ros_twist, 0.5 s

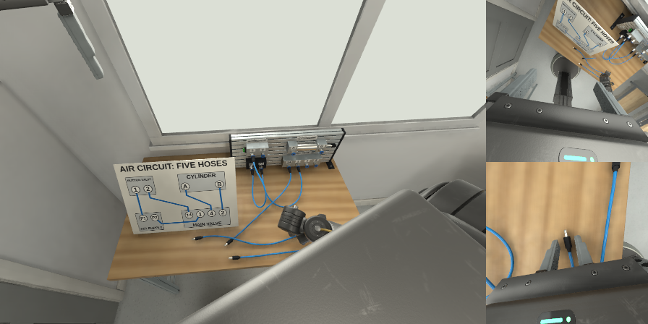R 260 -382 22, -6 -47 -88, -99 13 0, 30. L 450 81 678, 0 0 -100, 0 -100 0, 110. Base. Head -27 51. Camera 118 -35 808, 56 -29 -78, -46 -89 0

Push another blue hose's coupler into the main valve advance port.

right_twist: {linear: {x: 0.000, y: -0.001, z: -0.012}, angular: {x: 0.00, y: 0.00, z: 0.00}}
right_gripper: {position: 0.000}
left_twist: {linear: {x: 0.000, y: 0.000, z: 0.000}, angular: {x: 0.00, y: 0.00, z: 0.00}}
left_gripper: {position: 0.110}
cmd_vel: {linear: {x: 0.000, y: 0.000}, angular: {z: 0.000}}
head: {pan: 0.00, tilt: 0.00}
